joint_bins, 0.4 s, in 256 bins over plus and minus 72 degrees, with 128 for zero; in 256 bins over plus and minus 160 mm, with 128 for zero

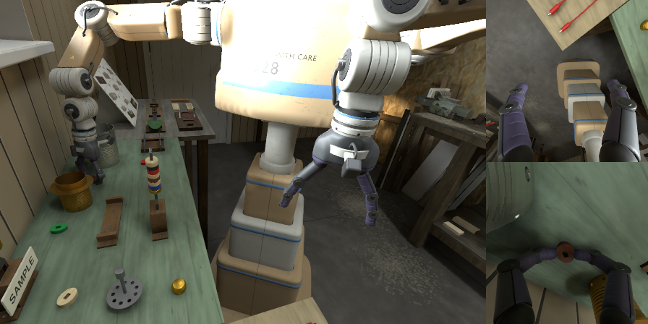R joints 84 83 -126 96 -43 -8 29, 250 -553 -3, 8 -3 -100, 30 95 0, 22, tips 0 -22 129, 0 17 129. L joints 106 10 -105 92 -77 14 -98, 392 117 189, 0 0 -100, 0 -100 0, 126, tips 0 75 146, 0 -74 147. Torso joints 549. Base. Camera 754 37 454, -86 -18 -48, -25 97 8

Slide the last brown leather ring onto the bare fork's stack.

129 129 129 129 126 128 128 13 128 128 128 128 127 128 128 128 128 128 128 128 128 255 128 128 128 128 128 128 128 128 128 128
